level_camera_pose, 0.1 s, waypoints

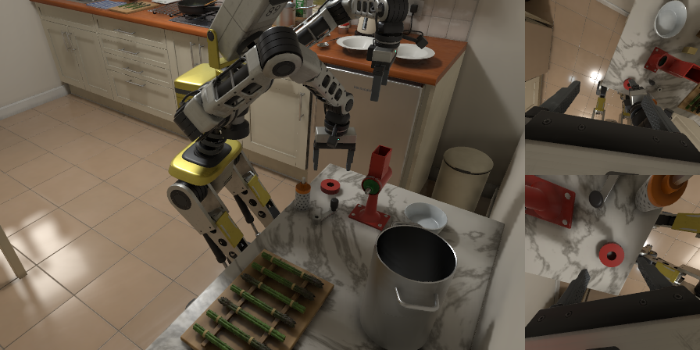R 200 653 958, 0 100 0, -100 0 5, 86. L 321 435 1020, 0 100 0, -42 0 -91, 110. Base. Camera 1539, -1 58 81, 100 1 0
R550663489500600500400500505086 L580609505500600500458500409110 B500500500

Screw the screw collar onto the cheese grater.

R550676489
